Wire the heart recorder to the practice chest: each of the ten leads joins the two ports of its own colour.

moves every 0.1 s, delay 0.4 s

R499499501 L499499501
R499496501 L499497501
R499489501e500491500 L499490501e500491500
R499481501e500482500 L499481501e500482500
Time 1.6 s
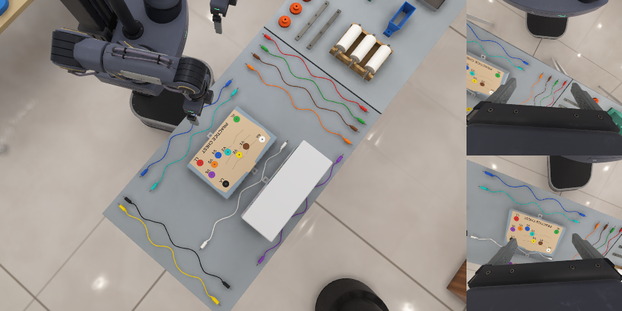C581 R477740326500600500526500597110e401686346 L495740403500600500526500597110e456684471

R499476502e500478500 L499476501e500477500
R499477502e501479499 L499476501e500478500
R500481501e501479500 L499480501e500479500
R499488500e500484500 L499488501e500484500
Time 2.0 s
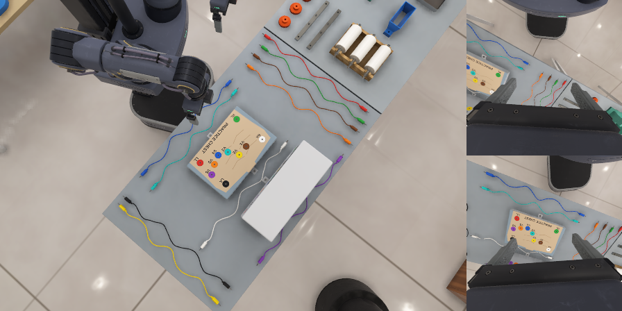C581 R477737326500600500526500597110e401685346 L495737403499600500526500597110e456683471

hold
hold
hold
hold
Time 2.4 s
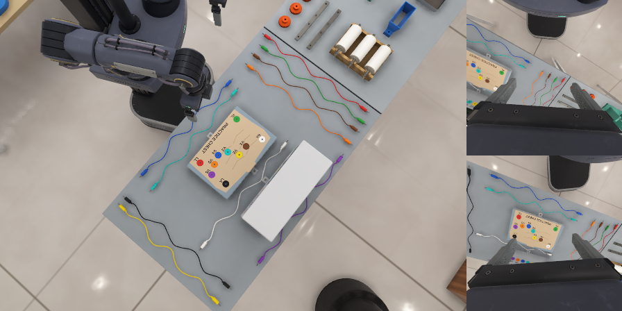C581 R477728326500600500526500597110e401674346 L495728403500600500526500597110e456672471

hold
B502498498
B506492494
B512484489
B517476483
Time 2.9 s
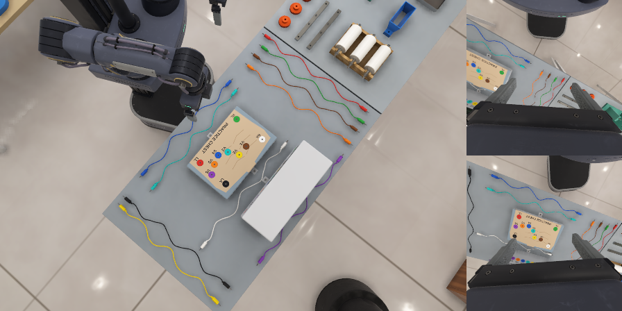C581 R477728326500600500526500597110e401674346 L495728403499600500526500597110e456672471

B523468477
B528462473
B532456469
B535451465
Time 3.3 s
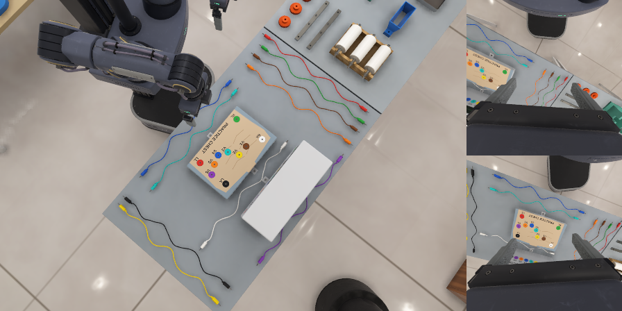C581 R476727320500600500528500596110e401674342 L496728397500600500528500596110e458672467

B537447462
B539443460
B540443459
B541442459
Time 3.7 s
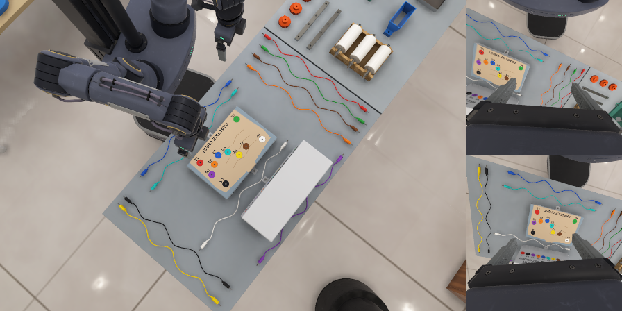C581 R474728294500600500536500593110e401674325 L501728369499600500536500593110e468672444

R499499502 B540443459
B539445461
B536450464
B532454467
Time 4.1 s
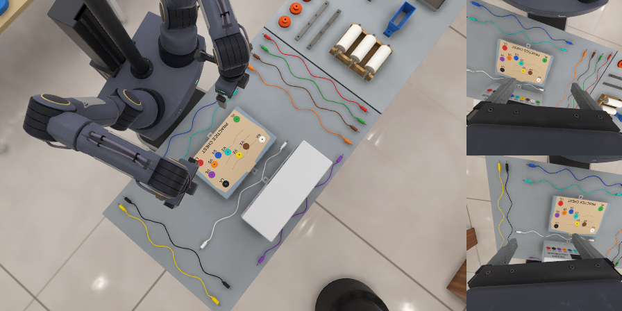C581 R466728255500600500548500588110e397674292 L502728325500600500548500588110e480672401

B529458470
B524466476
B520473480
B515481486
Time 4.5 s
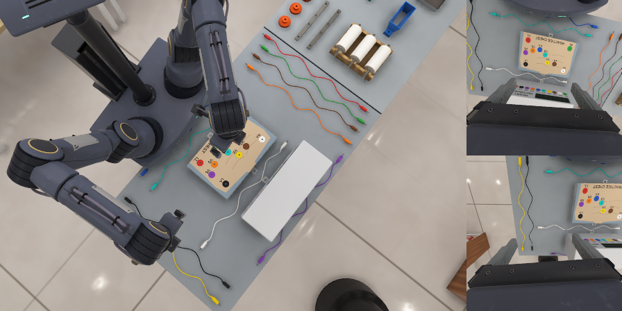C581 R455728224500600500558500582110e391674269 L499728290500600500557500582110e485672367

B509489492
hold
hold
hold
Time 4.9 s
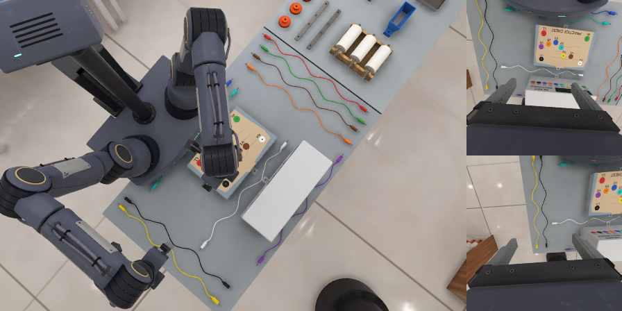C581 R448728208500600501562500578110e387674258 L495728272500600501562500578110e486672352

hold
hold
R504503501500498499460
R510508502499495499460
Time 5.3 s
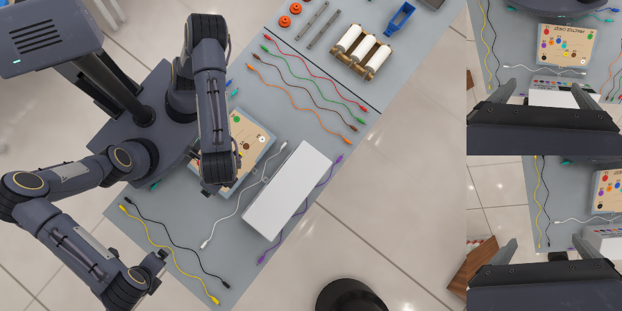C581 R447727207500600500563500578110e386674255 L495728270500600500563500578110e487672347

R521517501498490498460
R530525499498486497500 L500499502
R537531499498483496460
R540535499497482495460
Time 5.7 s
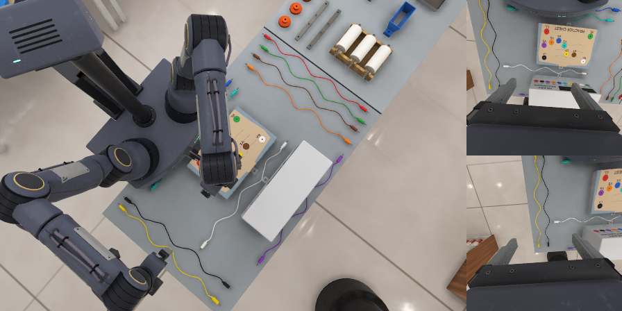C581 R449729206501600500561499579110e386674254 L495728269500600500563500578110e487672347

R541535500497481494460
R541535499498481494460
R541534499499481495460
R541534499499481495470
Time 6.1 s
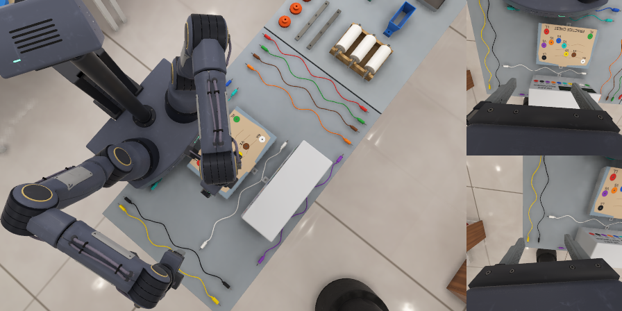C581 R464742205506600498540500592070e393676245 L495728269500600500563500578110e487672347

R541534499499481494500
R541535499499481494500
R542535498500481494500
R542535498500481494500
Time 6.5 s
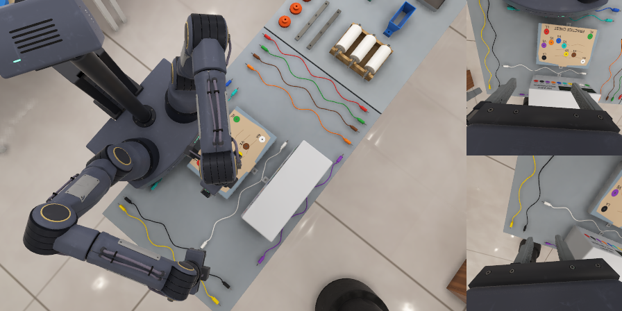C581 R482757204514599499513499599030e403682234 L495728269500600500563500578110e487672347

R541536498500481494500
R540536498501481494500
R538536497501481495500e530542475
R536537495501482495500e529545478
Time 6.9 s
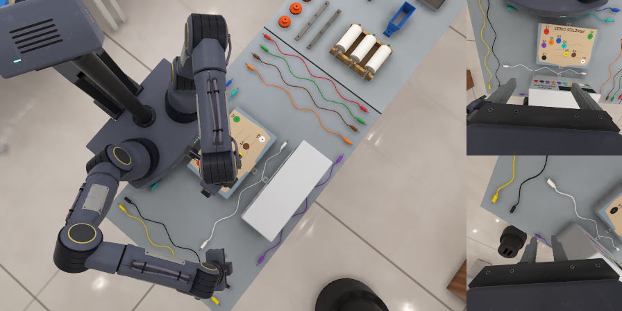C581 R499773202521598504485499599028e415692223 L495728269500600500563500578110e487672347

R533540494502482495500
R529540493502484495500
R524537492501488497500
R518530492500493498500
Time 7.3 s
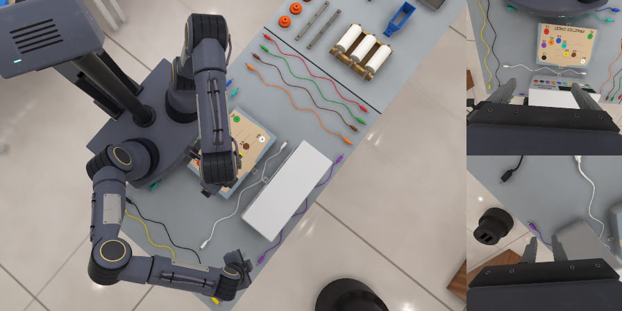C581 R514786201526596511461500592028e425704216 L495728269500600500563500578110e487672347

R511520495500496499500
R505512498500499499500
R502504500
hold
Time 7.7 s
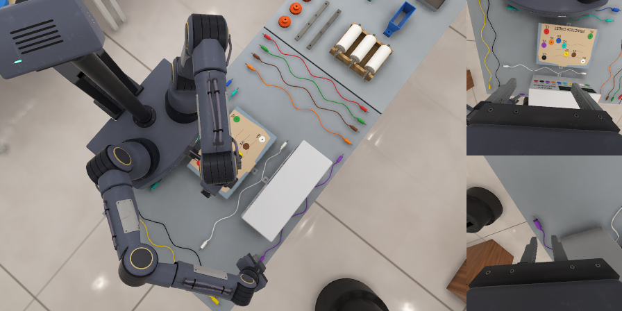C581 R527804197527594520442500582028e439726209 L495728269500600500563500578110e487672347

R500499500
hold
R499501501
R499507501
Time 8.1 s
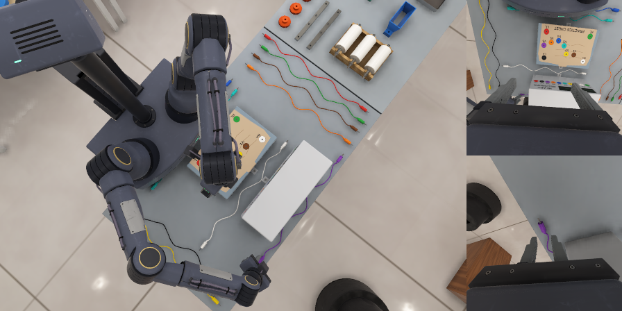C581 R528808196528594520441500581028e441729209 L495728269500600500563500578110e487672347

R500515501
R500521501
R500522501
R500516501
R500509501
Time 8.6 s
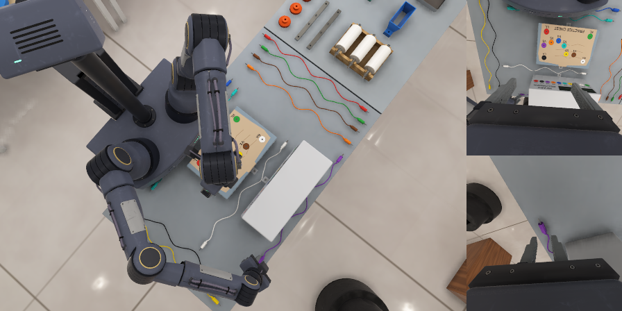C581 R528810196528594520442500581028e441731209 L495728269500600500563500578110e487672347

R499503502
hold
R499499501
R500499500500500500472
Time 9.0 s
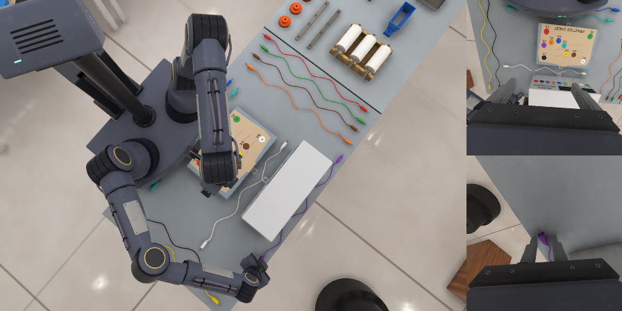C581 R528818196528594520442500581028e443735209 L495728269500600500563500578110e487672347

R500499501
hold
hold
hold
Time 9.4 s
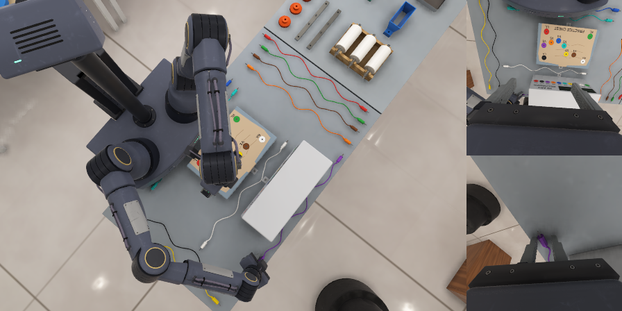C581 R528819196528594520442500581028e443735208 L495728269500600500563500578110e487672347

hold
hold
hold
hold
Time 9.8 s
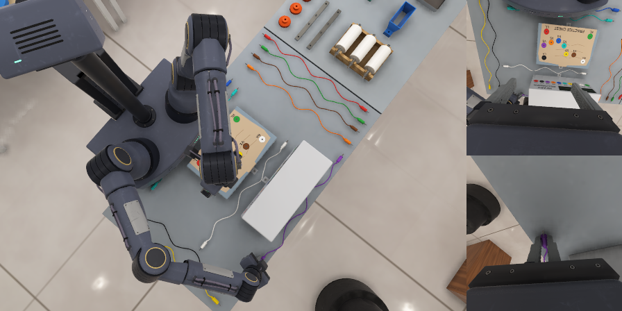C581 R528819196528594520442500581011e443735209 L495728269500600500563500578110e487672347

hold
R499498502
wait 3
R499494501
R498487500
R494476497500502500500
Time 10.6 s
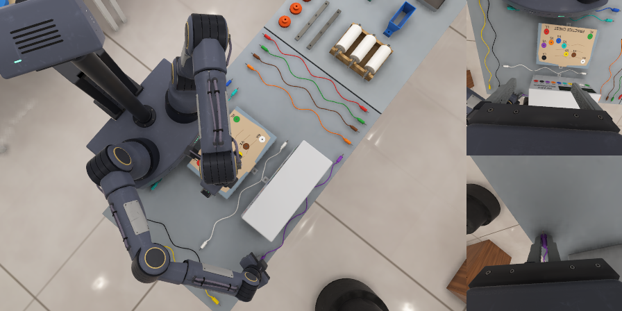C581 R528818197528594520442500581011e442735209 L495728269500600500563500578110e487672347

R489469494500503499500
R479469488501505499500
R471473481501508498500
R466479477502509498500
R463483476502510498500
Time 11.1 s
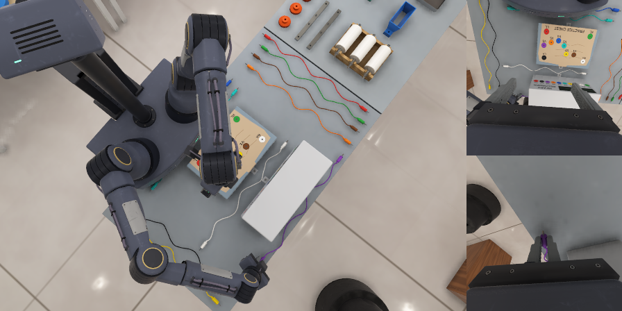C581 R527812196528594520443500582011e439729208 L495728269500600500563500578110e487672347

R461488476502510498500e462490493
R461490476501510498500
R460492475501510498500
R460493475501510497500
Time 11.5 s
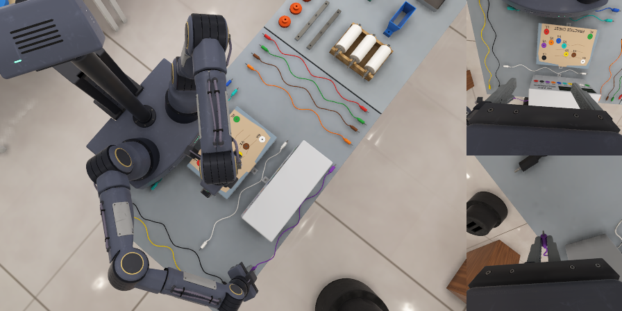C581 R514801187533593518453500588011e425720206 L495728269500600500563500578110e487672347

R460495476501510497500
R460496476500510497500
R460497476500511498500
R460498476501510498500
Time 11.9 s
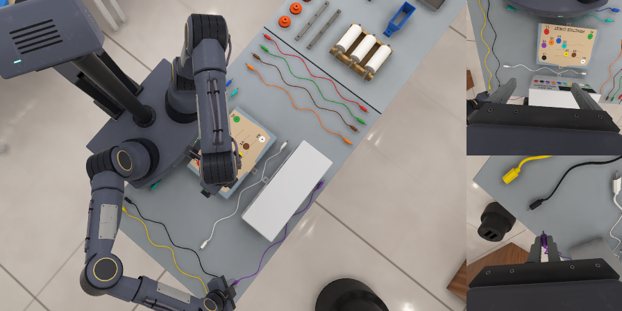C581 R498798177539591514467500594011e409716205 L495728269500600500563500578110e487672347

R459498476501510498500
R460498476500510497500
R459497476500511497500
R461498477500510497500
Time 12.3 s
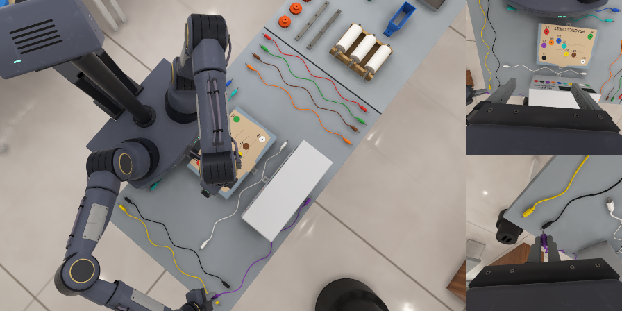C581 R481797166544589508482500598011e396714206 L495728269500600500563500578110e487672347

R465498479499507498500e479505502
R469498482500505499500
R479498488500503500500
R488498494
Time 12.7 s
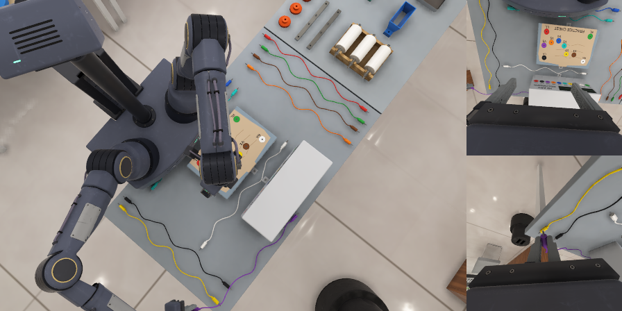C581 R463796155548587502496500600011e385713208 L495728269500600500563500578110e487672347

R496499499
hold
R500499501
hold
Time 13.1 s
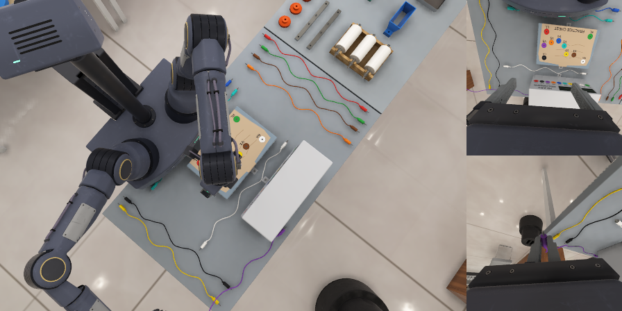C581 R452796148550587499503500600011e380715208 L495728269500600500563500578110e487672347

hold
B494503500
B484507500
B472512500
B463516500
